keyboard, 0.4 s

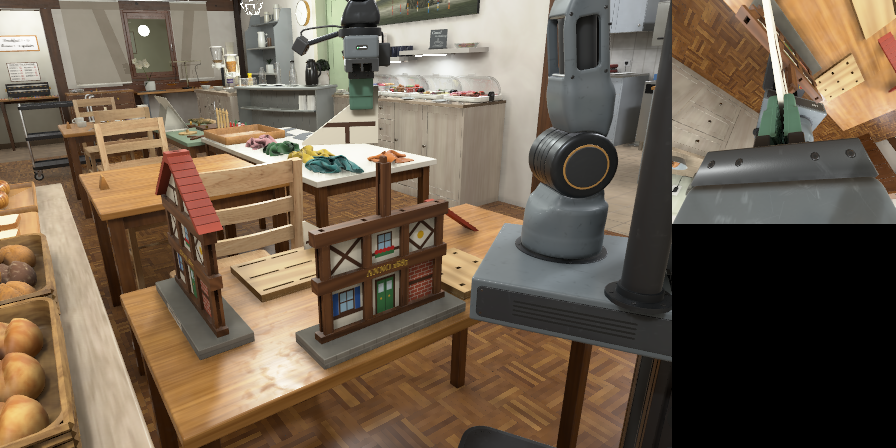R 40 75 835, -1 100 0, 0 0 100, 5. Base. Camera 521, -1 33 94, 100 4 0

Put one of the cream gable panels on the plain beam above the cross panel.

> f18 x5
